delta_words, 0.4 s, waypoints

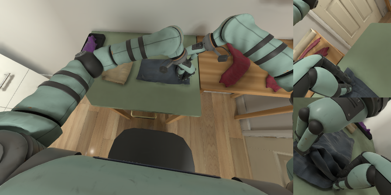R 180 416 331, -2 100 0, -97 -1 24, 0, tips 12 33 106, 17 43 106, 3 41 106. L 156 416 243, 0 100 0, -97 0 24, 0, tips 12 -31 105, 19 -42 105, 4 -42 105. Base. Camera 1202, -4 94 33, 100 4 0

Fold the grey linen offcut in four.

R left 23 up 24 away 2t502520493i500488495m501495498 L left 23 up 24 away 2 tipaway 0t501486495i498509496m500504498 B500500500
